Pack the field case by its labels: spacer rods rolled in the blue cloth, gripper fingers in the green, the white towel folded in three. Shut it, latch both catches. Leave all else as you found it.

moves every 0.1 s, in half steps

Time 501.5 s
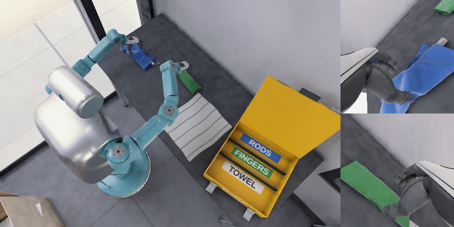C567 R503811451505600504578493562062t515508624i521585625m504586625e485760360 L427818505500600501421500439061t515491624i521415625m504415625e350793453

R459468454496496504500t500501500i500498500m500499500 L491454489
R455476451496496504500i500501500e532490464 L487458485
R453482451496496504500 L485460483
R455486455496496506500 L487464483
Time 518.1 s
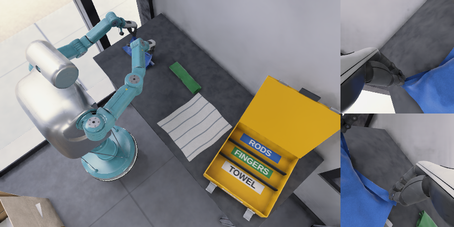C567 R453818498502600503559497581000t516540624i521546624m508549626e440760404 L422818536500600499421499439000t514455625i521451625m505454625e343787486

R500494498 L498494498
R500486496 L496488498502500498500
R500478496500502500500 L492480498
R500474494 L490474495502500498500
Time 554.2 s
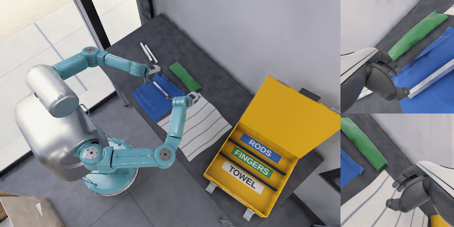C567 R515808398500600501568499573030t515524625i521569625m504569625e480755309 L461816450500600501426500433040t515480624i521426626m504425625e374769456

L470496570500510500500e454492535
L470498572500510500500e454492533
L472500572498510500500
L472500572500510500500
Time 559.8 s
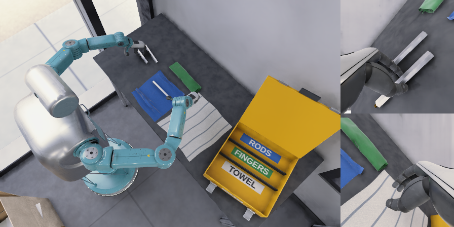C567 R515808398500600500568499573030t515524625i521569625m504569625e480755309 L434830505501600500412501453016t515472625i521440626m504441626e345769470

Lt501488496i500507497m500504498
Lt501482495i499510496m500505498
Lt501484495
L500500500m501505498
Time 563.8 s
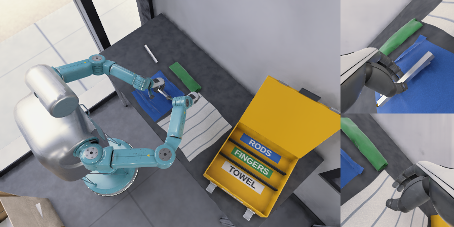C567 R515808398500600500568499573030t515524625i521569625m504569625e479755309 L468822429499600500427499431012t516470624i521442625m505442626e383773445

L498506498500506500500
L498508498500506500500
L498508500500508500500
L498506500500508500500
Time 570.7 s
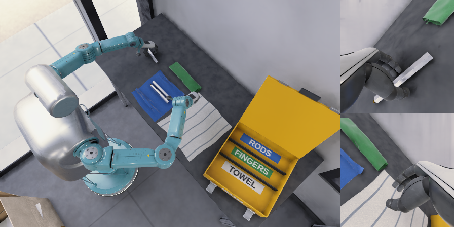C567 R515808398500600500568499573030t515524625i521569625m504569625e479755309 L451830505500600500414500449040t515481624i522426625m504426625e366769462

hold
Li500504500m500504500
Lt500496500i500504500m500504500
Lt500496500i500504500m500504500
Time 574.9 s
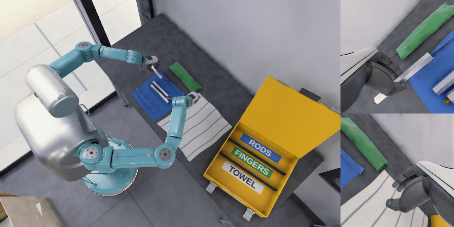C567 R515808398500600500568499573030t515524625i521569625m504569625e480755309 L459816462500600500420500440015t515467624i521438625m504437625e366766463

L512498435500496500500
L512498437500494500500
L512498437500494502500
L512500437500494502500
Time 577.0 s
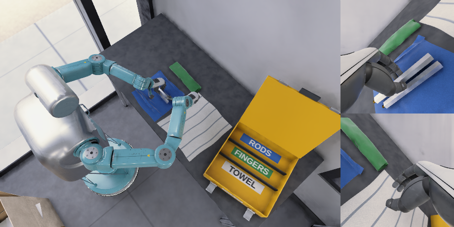C567 R515808398500600500568499573030t515524625i521569625m504569625e480755309 L468824429500600500425500434015t515467624i521438625m505437625e383773445

L500510502
L500506502
L502504500
hold
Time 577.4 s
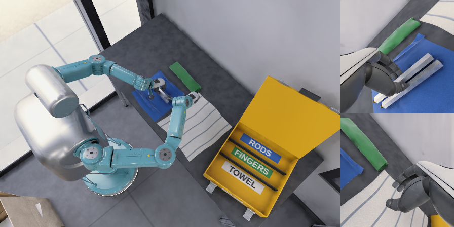C567 R515808398500600500568499573030t515524625i521569625m504569625e480755309 L468825430500600500425500434015t515467624i521438625m505437625e383774445

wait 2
Lt501493498i500504499m500503499
Lt500499500i500501500m500501500
Lt500501500i500499500m500499500
Lt500502500i500498500m500498500
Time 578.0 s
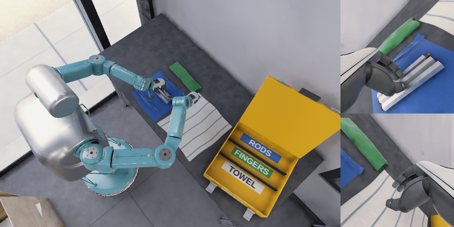C567 R515808398500600500568499573030t515524625i521569625m504569625e480755309 L468825430500600500425500434015t515467624i521438625m505437625e383774445

L498500500t500508500i500493500m500493500
Lt500508500i500493500
Lt500507500m500495500
hold
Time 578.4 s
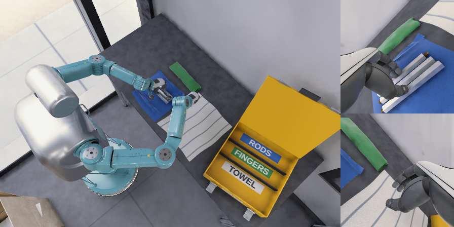C567 R515808398500600500568499573030t515524625i521569625m504569625e480755309 L468825430500600500425500434029t515475624i521431625m505431625e383774445

hold
hold
R500502504 L500484500
R497506510500498502500 L500470504502500500500
R493508520 L497460520
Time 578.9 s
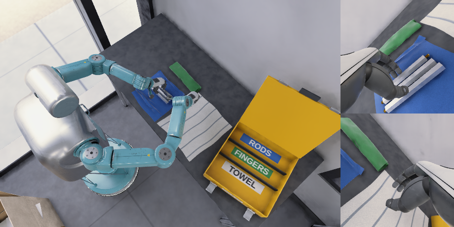C567 R514809399500600500568500574030t515524625i521569625m504569625e479756310 L468822430500600500425500434032t515477624i521430625m505430625e383773446

R488510531 L494462538500502500500e488474527
R480510541500498500500 L489472557500506500500
R475512545 L486484571500508500500
R471512546 L483490577500508502500
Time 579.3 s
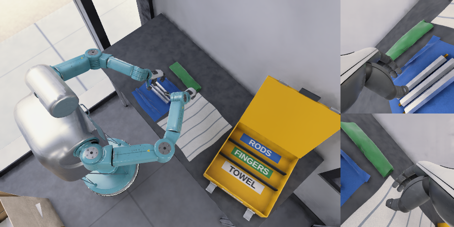C567 R511811405499600500567500574030t515524625i521569625m504569625e479757317 L466816439500600501423501436032t515477624i521430625m505430625e378768453

R471512548500498500500 L485492577500506500500
R471512550 L492496574500506500500
R471514552 L496502568
R473516553500498498500e485500551 L503506556500504500500
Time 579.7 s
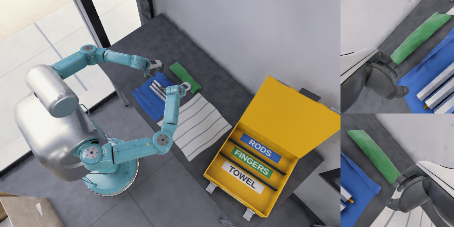C567 R504814418499600500566500575030t515524625i521569625m504569625e476759327 L464815457500600501420500440032t515477624i521430625m505430625e373767458

R475516549e483502549 L508508543
R480510539 L508508531
R484510527 L509506519
R493504514 L506504508
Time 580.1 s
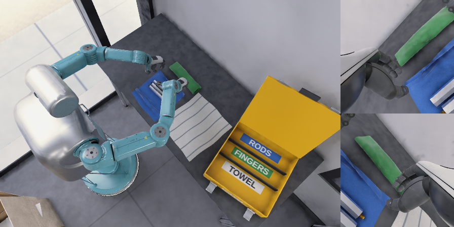C567 R500817426500600500565500576030t515524625i521569625m504569625e473760336 L466817464500600500420500441032t515477624i521430625m505430625e373767458

R498502506 L502500502
hold
hold
R502506500t500504500i500497500m500497500 L500508500t500497500i500501500m500502500
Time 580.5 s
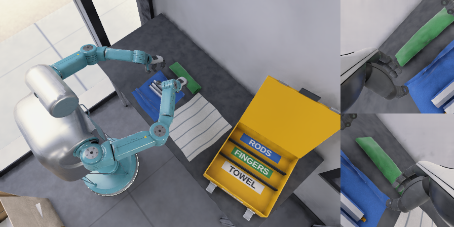C567 R500817427500600500565500576030t515524625i521569625m504569625e472760336 L466817465500600501420500441032t515477624i521430625m505430625e373767458

R504514502t501505499i500498500m500499500 L502516500500502500500i500499500m499500500
R506524506t501512497i500493498m500497499 L504524502t501493499i500503500m500501500
R508528508t500502500i500499500m500499500 L504528502t500499500m500502500
R508528508t500507499i500495499m500497500 L504528502498502498500t500496499i500502500m500501500e502506496
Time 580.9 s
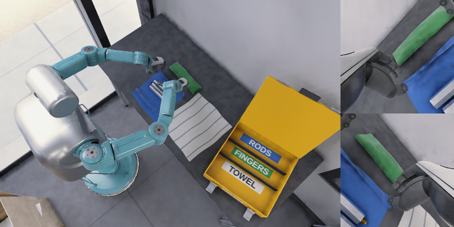C567 R501821428500600500565500576018t516533623i521564624m504567625e471762338 L467821465500600501419500441025t515472624i521432625m504431625e374769457

R506524506t501510497i500493498m500496499 L502526502t500502501
R504518504t500498500i500501500m500500501 L502518502t500498500i500501500
R504512502t499493502m500500501 L502514500t501493498i500504499m500502499
R502506502i500505502m500501501 Lt500499500i500499500m500500501
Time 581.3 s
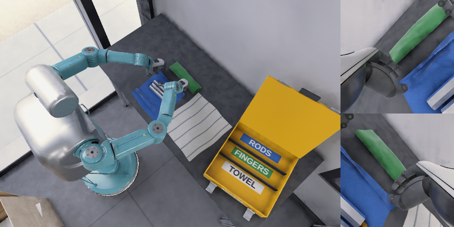C567 R502825429500600500565500576017t515533623i521564624m504565625e469764341 L467826465501600500418500442022t515470624i521434625m504432625e374770456

Lt500504501i500499501m500501501
Rt500498500
hold
L500500500
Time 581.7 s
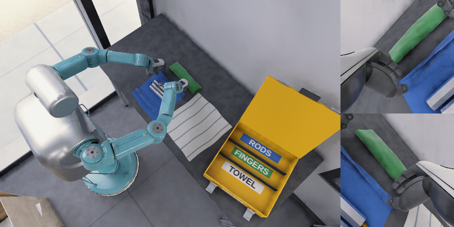C567 R502826429500600500565500576022t515528624i521565625m504565626e469764341 L467826465501600500418500442026t515474624i521433626m504433626e374770456

R500504500 L500504500
R500508500498500500500 L500510500
R500512500 L500512500
R500512500 L500510500
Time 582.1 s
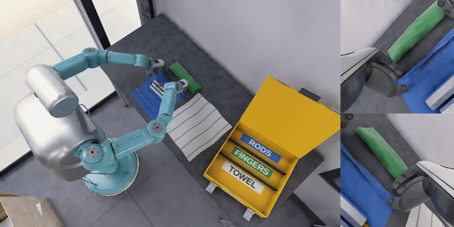C567 R502828429500600499565501576022t515528624i521565625m504565626e468765341 L467828466501600500419500442026t515474624i521433626m504433626e374770455

R500510500 L500510498
R500510500 L500510498500500502500
L500508500
hold
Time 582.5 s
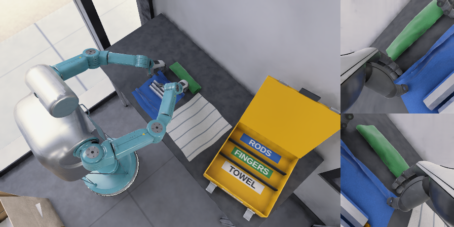C567 R502829429500600499565501576022t515528624i521565625m504565626e468766342 L467829465500600500419500442026t515474624i521433626m504433626e375771455

R500500500
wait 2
R500502500 L500502500
R500504500 L500504500
R500506500 L500506500
R500506500
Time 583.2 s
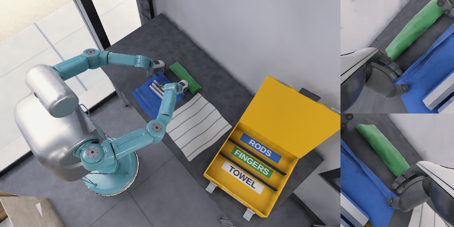C567 R502830429500600499565501576022t515528624i521565625m504565626e468766342 L467830465500600500419500442026t515474624i521433626m504433626e375771454

R500504500 L500504500
R500506500 L500506500i501500500
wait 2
Rt500505500i500495500m500495500 Lt500495500i500505500m500506500
hold
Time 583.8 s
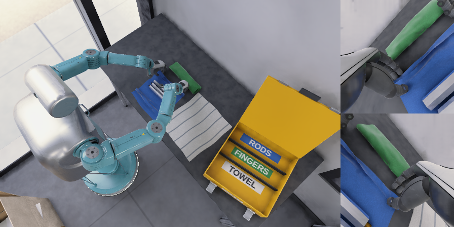C567 R502830429500600500565500576022t515528624i521565625m504565625e468767342 L467830465500600500419500442025t515474624i521433625m504433626e375772454

Ri500494500m500494500 Lt500494500i500506500m500506500
Rt500505500i500494500m500494500 Lt500495500i500506500m500506500
Ri500494500m500494500 Lt500494500i500506500m500506500
Rt500505500i500494500m500494500 Lt500494500i500506500m500506500
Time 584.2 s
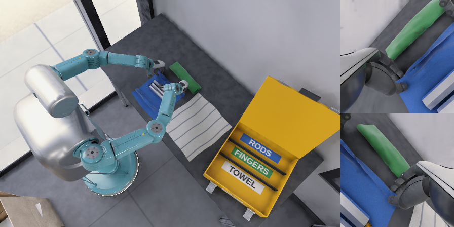C567 R502830429500600500565500576009t515534625i521558626m504556626e468767342 L467830465500600500419500442012t515469625i521441626m504442626e375772454

Rt500506500i500493500m500494500 Lt500493499i500507499m500506499
Rt500506500i500493500m500494500 L500506502t500492499i500507499m500506499
R502506500t500507499i500492498m500494499 Lt500492499i500506499m500506499
Rt500508499m500495499 Lm500505500
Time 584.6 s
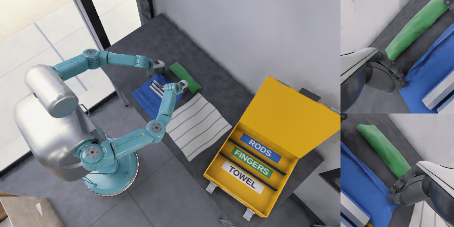C567 R502830429500600500565500576000t515537625i521550625m504550626e468767342 L467830465500600500419499442000t515463625i521449625m504449625e375772454

R502506500t500508499 Lt500494499i500504499m500504500
Rt501509497i499498499 L500506502502500500500t500492499
R502506500t502520492i498490496m501493496 Lt500493500m500501500
Rt504530486i498483492m501489494 L500506502t501485495i498507497m500505497
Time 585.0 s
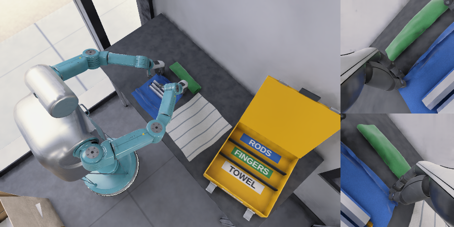C567 R502830429500600499565501576000t515539625i521549625m504549626e468767342 L467830465500600500418500442000t515462626i522449625m504451626e375772454

Rt504532484i498480490m501488493 Lt503474489i498515494m501509495
Rt504531485 Lt504466483i497521490m501512493
hold
R502506500 Li493517491
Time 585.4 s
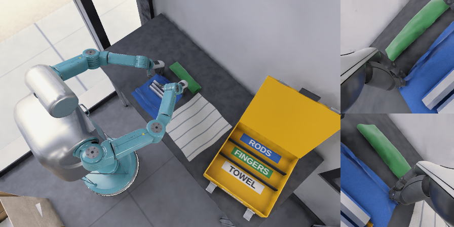C567 R502830429500600499565500576000t515541624i521548625m505548626e468767342 L467830465500600500418500442000t516460625i523450625m506452625e375772454

Li495520490
Lm499512494
hold
hold
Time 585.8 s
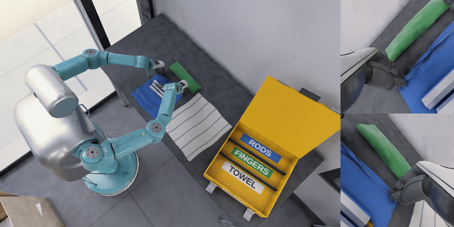C567 R502830429500600499565500576000t515541625i521548625m505548626e467767342 L467830465500600500418500442000t515460625i523449626m504452626e375772454

hold
L500506502
L500508502
hold
hold
L500506502
R500508500
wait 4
R500502498 L498502502
R498496498 L496496500
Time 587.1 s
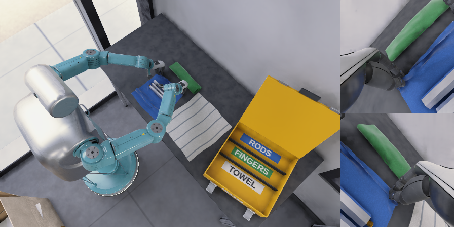C567 R502830429500600499565501576000t515541624i521548625m505548626e468767342 L467830465500600500418500442000t515460625i523450626m504452626e375772454

R498486496 L496488498
R496478494 L494478496
R496476494 L494474496
R494476496 L494476496
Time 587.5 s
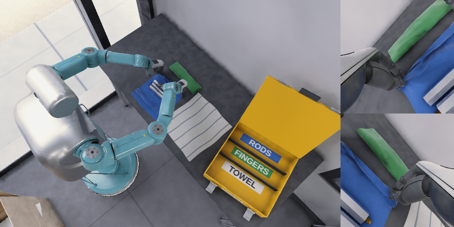C567 R501826428500600499565500576000t515541624i521548625m505548626e469765340 L466825464500600500419500442000t515459625i523449626m504452626e373770456

R496478496 L496480496498500500500
R496482496 L496482496
R496486498 L498486496
R498490498500500502500 L498490498
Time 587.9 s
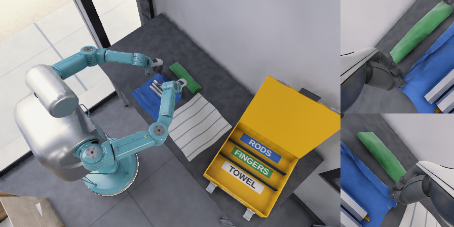C567 R500822427500600499565500576000t515541624i521548625m505548626e471763338 L465822463500600500418500442000t515459625i523449626m504452626e372769457

hold
L500498500
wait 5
R500502500
hold
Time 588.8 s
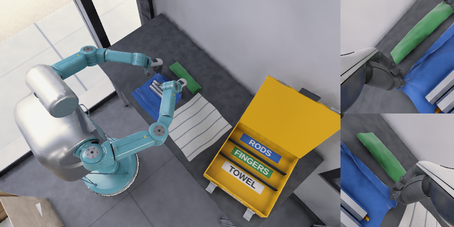C567 R500822427499600499565501576000t515541624i521548625m505548626e471763338 L465821463500600500418500442000t515459625i523449626m504452626e372769458

hold
hold
hold
hold
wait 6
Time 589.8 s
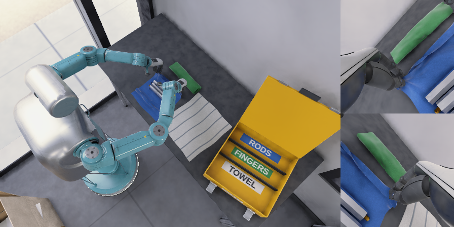C567 R500822427499600499565501576000t515541624i521548625m505548626e471763338 L465821463500600500418500442000t515459625i523449626m504452626e372769458

hold
hold
hold
hold
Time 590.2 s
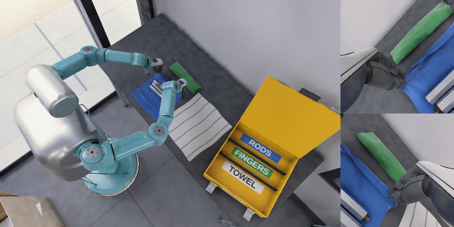C567 R500822427499600499565501576000t515541624i521548625m505548626e471763338 L465821463500600500418500442000t515459625i523449626m504452626e372769458

hold
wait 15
R496496496 L496496498
R490492491502500498500 L492494494
R487490485 L487490489
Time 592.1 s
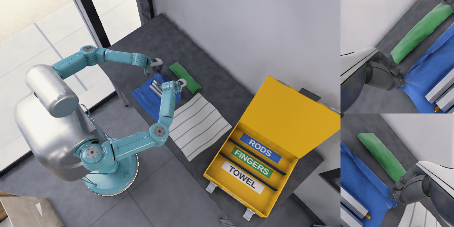C567 R499821427499600500565501576000t515541624i521548625m505548626e472763336 L465821463500600500418500442000t515459625i522450626m504452626e371769458

R483490481 L483488485500502500500
R483488479500502500500 L483488483
R481488479 L481490483
R479492479 L481494481
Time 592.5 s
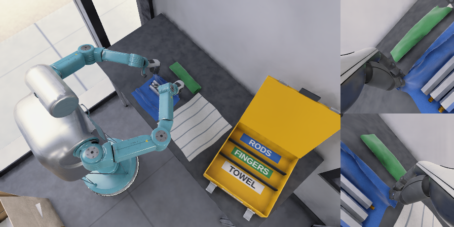C567 R496819423500600501566499575000t515541624i521548625m505548626e474763330 L461819459500600500418500443000t515459625i522450626m504452626e368769460

R479496479 L481496481
R479498479e509494481 L481498481
R479500479 L481498481
R479502479 L481502481e490498507
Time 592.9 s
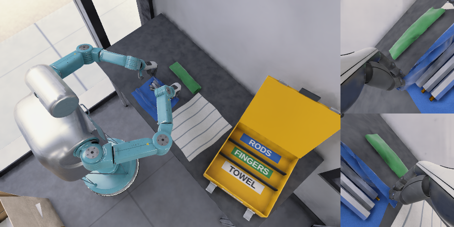C567 R491818418501600501566499575000t515541624i521548625m505548626e476762325 L456818455500600500418500443000t515459625i522450626m504452626e365770462

R479506479 L481506483
R479508479 L481508481
R479508481 L481508481
R479508481 L481508481
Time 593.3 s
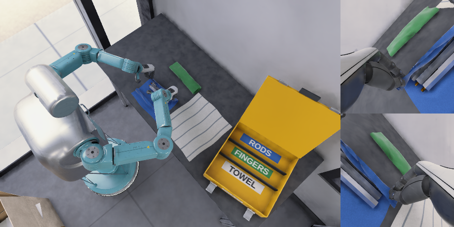C567 R486819413500600501566499575000t515541624i521548625m505548626e476764321 L452819451500600500418500443000t515459625i522450626m504452626e363771463

R479510479 L481510481
R479512479 L481512481
R481512479 L481512481
R481510481 L481510481
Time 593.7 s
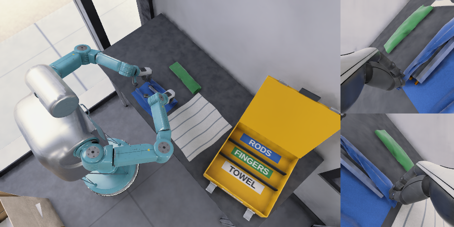C567 R482821409500600501566499575000t515541624i521548625m505548626e477765317 L448821447500600500418500443000t515459625i522450626m504452626e360773463

R479512481 L481510481
R481512481 L481510481
R485508485 L483510483
R489506489 L489506489
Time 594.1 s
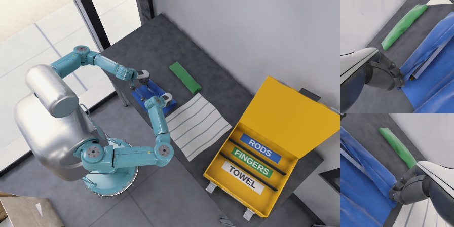C567 R478824405500600501566499575000t515541624i521548625m505548626e476767314 L444823443500600500418500443000t515459625i522450626m504452626e358775463

R492506492 L492506492
hold
hold
R500500500
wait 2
R498500500 L498500498
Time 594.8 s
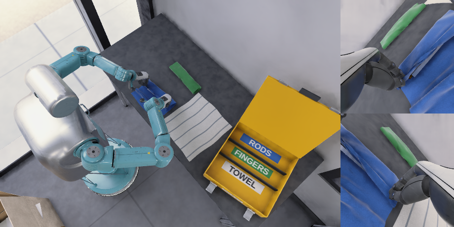C567 R477824404500600500566500575000t515541624i521548625m505548626e476767313 L443824442500600500418500443000t515459625i522450626m504452626e358776463

R498500498 L494502496
R496502496 L490504493502498500500
R496502496500498500500 L488504491502496500500
R496504496 L488506491e498498502
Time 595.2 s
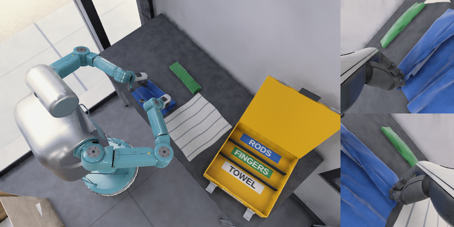C567 R476825403500600501566499575000t515541624i521548625m505548626e476768313 L441825440500600501419500442000t515459625i522450626m504452626e357776463

R496504496 L490508491500498500500
R496502496498498500500 L492506494
R496502496e502492500 L492506494
L492504496
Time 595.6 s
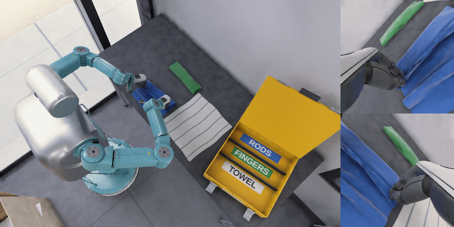C567 R475825402500600500565500576000t515541624i521548625m505548626e476767312 L440826439500600501419500441000t515459625i522450626m504452626e357777463

R498500500 L494504498
hold
hold
hold
R498500498t503527487i498484492m500491494 L498500498500498500500t504472487i497518491m501509494
